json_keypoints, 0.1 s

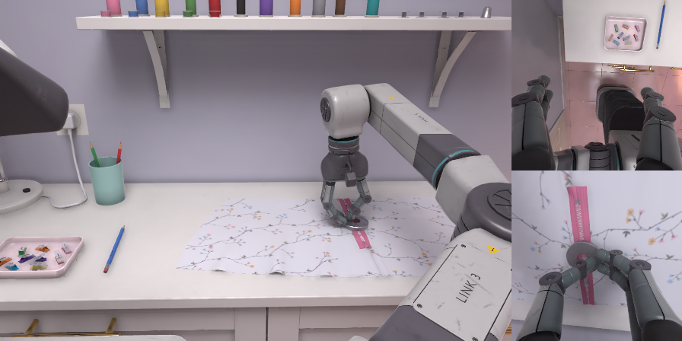R 746 -424 23, 0 -11 -99, 0 99 -11, 0, tips 0 -10 144, 12 7 145, -12 7 145. L 488 270 256, 18 0 -98, 0 -100 0, 126, tips 0 75 145, 12 -74 147, -12 -74 147. Camera 13 -216 433, 92 -2 -38, -2 -100 0
{"right": {"points": [745.6, -411.1, 142.6, 745.7, -434.1, 24.4, 745.7, -414.1, 22.2], "thumb": [0.0, -10.3, 143.9], "index": [11.5, 6.9, 144.9], "middle": [-11.5, 7.0, 145.1]}, "left": {"points": [467.0, 270.3, 374.6, 488.1, 196.9, 256.7, 488.1, 343.0, 256.2], "thumb": [0.0, 75.1, 145.4], "index": [11.5, -74.0, 146.6], "middle": [-11.5, -74.0, 146.5]}}

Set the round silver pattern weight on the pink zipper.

{"right": {"points": [745.8, -411.2, 142.5, 745.8, -434.1, 24.3, 745.8, -414.3, 22.1], "thumb": [0.0, -1.8, 138.9], "index": [11.5, 2.9, 141.9], "middle": [-11.5, 2.5, 142.1]}, "left": {"points": [467.2, 270.2, 374.5, 488.2, 196.8, 256.6, 488.3, 342.9, 256.1]}}
